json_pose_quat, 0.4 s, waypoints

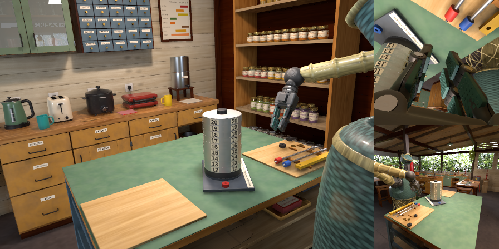R 674 -240 181, -20 54 -82, -93 -37 -1, 24. Camera -212 561 529, 88 -38 -27, -41 -91 -6
{"arm": {"position": [0.674, -0.240, 0.181], "rotation": [0.173, -0.789, 0.536, 0.247], "gripper": 0.024}}

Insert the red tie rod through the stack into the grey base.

{"arm": {"position": [0.671, -0.328, 0.078], "rotation": [0.312, -0.661, 0.585, 0.352]}}
